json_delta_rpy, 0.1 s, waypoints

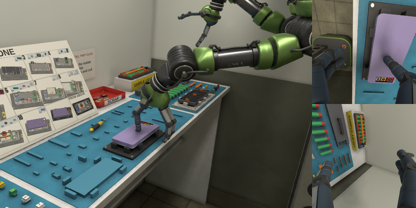R 502 -220 302, 77 0 -64, 64 0 77, 126, tips 0 -75 146, 12 74 147, -12 74 147. L 366 346 50, 2 0 -100, 100 0 2, 80, tips 0 49 146, 12 -48 146, -12 -48 146. Base. Camera 7 1018 425, 43 -83 -35, -87 -48 6

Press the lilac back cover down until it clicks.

{"right": {"position": {"x": 1.0, "y": 0.8, "z": -0.3}, "rotation": {"roll": 0.0, "pitch": -0.1, "yaw": -0.1}, "thumb": {"thumb_x": 0.0, "thumb_y": -0.9, "thumb_z": -0.3}, "index": {"index_x": 0.0, "index_y": -0.1, "index_z": 0.0}, "middle": {"middle_x": 0.0, "middle_y": -0.1, "middle_z": 0.0}}, "left": {"position": {"x": 0.9, "y": 0.3, "z": 34.4}, "rotation": {"roll": -0.1, "pitch": 1.5, "yaw": 0.0}, "grip": 0.64, "thumb": {"thumb_x": 0.0, "thumb_y": 0.3, "thumb_z": -0.5}, "index": {"index_x": 0.0, "index_y": -0.4, "index_z": 0.0}, "middle": {"middle_x": 0.0, "middle_y": -0.8, "middle_z": -0.2}}, "base": {"forward": -0.1, "left": 0.4, "turn_left": 0.0}}
